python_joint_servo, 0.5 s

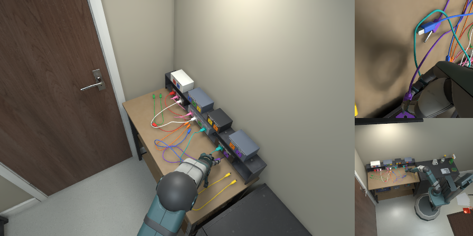R joints 60 48 99 -16 -97, 367 -597 60, -19 -86 -47, 88 6 -47, 1, tips 18 35 124, 19 58 125, 6 45 63. Torso joints 619. Base. Camera 61 -142 977, 54 -35 -76, -52 -85 3
arm.servo_j([1.043, 0.842, 1.723, -0.272, -1.691])
arm.gripper.move(0.001)
arm.move_thumb(0.018, 0.035, 0.124)
arm.move_index(0.019, 0.058, 0.125)
arm.move_middle(0.006, 0.045, 0.063)
torso.move(0.619)
base.move(0.000, 0.000, 0.000)

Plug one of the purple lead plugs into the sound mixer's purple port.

arm.servo_j([1.045, 0.858, 1.729, -0.359, -1.774])
arm.gripper.move(0.000)
arm.move_thumb(0.022, 0.055, 0.117)
arm.move_index(0.020, 0.039, 0.117)
